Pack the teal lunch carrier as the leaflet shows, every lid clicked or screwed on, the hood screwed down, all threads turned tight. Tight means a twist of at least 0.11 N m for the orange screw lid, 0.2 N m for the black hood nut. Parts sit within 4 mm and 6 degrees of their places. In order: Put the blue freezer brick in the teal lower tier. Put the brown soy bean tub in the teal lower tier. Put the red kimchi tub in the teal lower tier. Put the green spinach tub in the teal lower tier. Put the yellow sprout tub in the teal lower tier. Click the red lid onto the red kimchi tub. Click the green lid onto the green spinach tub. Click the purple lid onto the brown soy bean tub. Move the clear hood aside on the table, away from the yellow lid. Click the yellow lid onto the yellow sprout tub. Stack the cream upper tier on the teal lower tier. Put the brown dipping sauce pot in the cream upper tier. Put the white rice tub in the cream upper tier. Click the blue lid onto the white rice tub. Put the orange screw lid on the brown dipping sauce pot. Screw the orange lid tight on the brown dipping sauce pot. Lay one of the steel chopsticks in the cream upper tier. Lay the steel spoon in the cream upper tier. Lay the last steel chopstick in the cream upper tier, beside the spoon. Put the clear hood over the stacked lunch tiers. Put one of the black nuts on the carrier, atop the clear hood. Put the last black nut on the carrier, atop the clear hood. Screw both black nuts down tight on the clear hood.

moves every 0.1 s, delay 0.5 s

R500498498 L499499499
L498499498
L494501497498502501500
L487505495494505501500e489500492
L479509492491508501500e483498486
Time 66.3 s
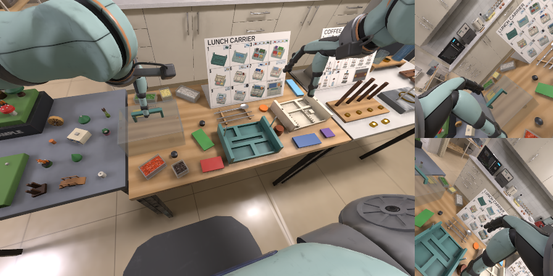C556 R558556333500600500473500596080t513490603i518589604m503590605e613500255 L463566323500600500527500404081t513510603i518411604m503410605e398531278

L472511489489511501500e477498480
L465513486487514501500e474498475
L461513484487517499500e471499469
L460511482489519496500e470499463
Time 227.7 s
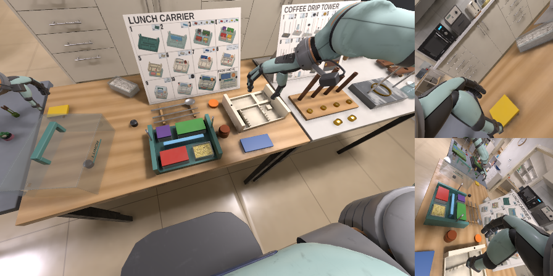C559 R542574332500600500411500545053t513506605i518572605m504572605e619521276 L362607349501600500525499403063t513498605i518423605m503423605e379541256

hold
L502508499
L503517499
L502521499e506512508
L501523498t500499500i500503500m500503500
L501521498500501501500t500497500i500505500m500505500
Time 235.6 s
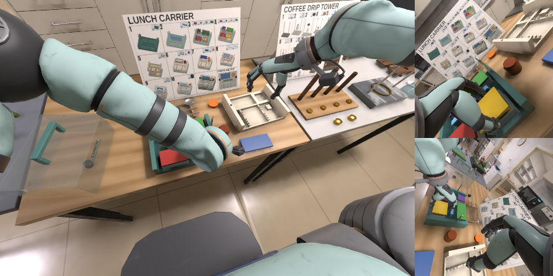C559 R542574332500600500411500545053t513506605i518572605m504572605e618522276 L501613309502600500527499404047t514493605i518434605m503433605e446525287

hold
hold
hold
hold
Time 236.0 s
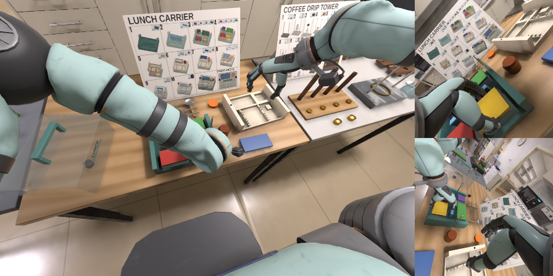C559 R542574333500600500411500545053t513506605i518572605m504572605e618522277 L501614309502600500527500404047t514493605i518434605m504434605e446527288

L500499500500500499500
L500499501
L501500502499501499500
hold
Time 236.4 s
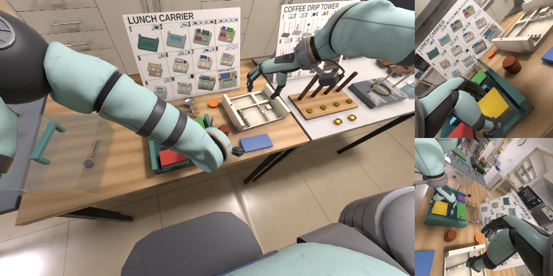C559 R542574332500600500411500545053t513506605i518572605m504572605e618522276 L501614309502600500527499404047t514493605i518434605m504434605e446526287

L499500499500500500500t500479497m500506499
L498501497
L497501495
L496501495
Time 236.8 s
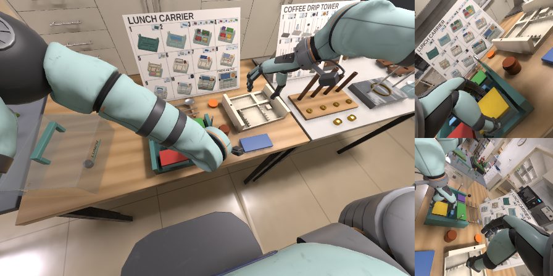C559 R542574332500600500411500545053t513506605i518572605m504572605e618522277 L501614309502600499527499404047t514494605i518434605m503434605e446526288

hold
L498501499
L497500502
L497499502
